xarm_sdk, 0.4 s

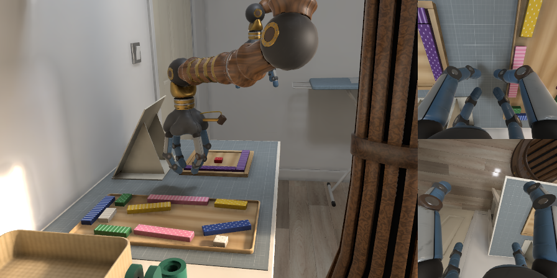R 634 -238 248, 0 0 -100, 0 100 0, 195, tips 0 -110 179, 109 0 179, 0 109 179, -109 0 179. L 391 349 84, -1 0 -100, -99 14 1, 45, tips 0 33 179, 33 0 179, 0 -32 179, -33 0 179. Base. Camera -465 1013 490, 72 -63 -29, -67 -74 -4
right.set_servo_cartesian([634.4, -237.9, 248.1, 180.0, -0.1, 180.0])
right.set_gripper_position(850)
right.move_thumb(0.0, -109.6, 178.9)
right.move_index(109.4, 0.0, 179.0)
right.move_middle(0.0, 109.4, 179.0)
right.move_ring(-109.4, 0.0, 179.0)
left.set_servo_cartesian([390.6, 349.5, 83.7, 179.3, -0.1, -97.9])
left.set_gripper_position(198)
left.move_thumb(0.0, 32.7, 178.9)
left.move_index(32.7, 0.4, 179.1)
left.move_middle(0.0, -32.3, 178.9)
left.move_ring(-32.5, 0.2, 179.3)
base.move(0.0, 0.0, 0.0)

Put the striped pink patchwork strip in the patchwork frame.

right.set_servo_cartesian([634.4, -237.8, 248.0, 180.0, 0.0, 180.0])
left.set_servo_cartesian([355.4, 423.4, 70.3, 179.7, 0.1, -97.9])
left.set_gripper_position(199)
left.move_thumb(0.0, 32.2, 179.0)
left.move_index(32.7, 0.0, 179.1)
left.move_middle(-0.1, -32.9, 179.0)
left.move_ring(-32.7, 0.1, 179.3)
base.move(0.1, -0.2, 0.0)
